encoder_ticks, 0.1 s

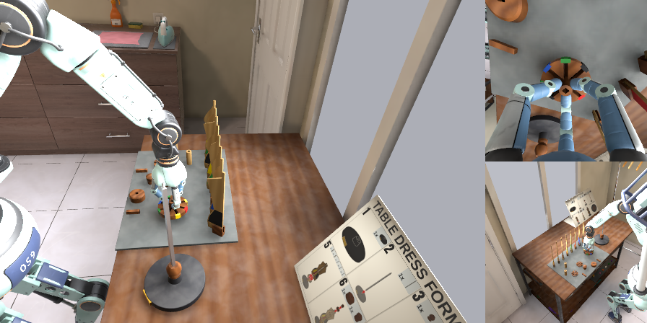R joints -18 24 111 -5 35 24, 414 139 65, 0 0 -100, 100 -4 0, 17, tips 0 -17 146, 14 8 146, -15 9 146. Torso joints 226. Base. Camera 554 -508 717, 8 79 -61, 100 -4 7
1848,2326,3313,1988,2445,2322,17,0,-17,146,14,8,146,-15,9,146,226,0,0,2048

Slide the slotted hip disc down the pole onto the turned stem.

1859,2266,3303,1999,2515,2391,2,0,-12,144,7,4,143,-8,5,143,226,0,0,2048
